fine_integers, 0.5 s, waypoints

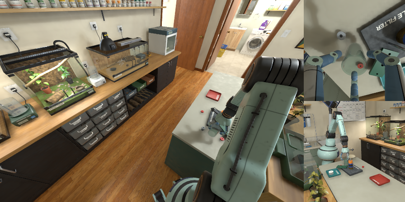R 222 -418 82, 0 1 -100, -47 -88 -1, 70, tips 0 -43 146, 37 22 147, -37 21 146. Base. Camera 47 177 738, 66 -29 -69, -41 -91 0
22233,-41778,8211,-30400,7527,49,7002,0,-4339,14649,3714,2161,14655,-3694,2136,14631,0,0,0

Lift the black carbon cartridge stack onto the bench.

22276,-41859,11377,-30389,7587,47,7245,0,-4437,14637,3855,2239,14654,-3829,2215,14630,7,-1,1
